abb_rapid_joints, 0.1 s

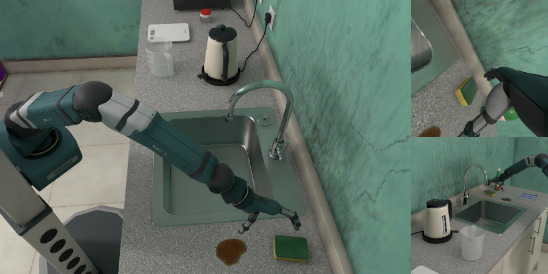R joints 70 53 69 7 -30, 313 -727 1000, -19 -37 -91, 68 -72 15, 96, tips 15 -30 112, 21 124 113, 5 124 114. Torso joints 679. Camera -100 -832 1861, 50 41 -76, 64 -77 1
MoveAbsJ [70.5,53.0,69.3,7.4,-30.5], vmax, fine, tool0;
g_MoveTo 96.0;
Set_thumb [15.1,-30.2,112.3];
Set_index [20.6,123.6,112.7];
Set_middle [4.6,124.4,113.8];
Set_torso [679.4];

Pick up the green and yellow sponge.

MoveAbsJ [70.5,59.5,55.9,16.8,-29.6], vmax, fine, tool0;
Set_thumb [15.1,-30.3,112.1];
Set_index [20.7,123.6,112.7];
Set_middle [4.3,124.5,113.0];
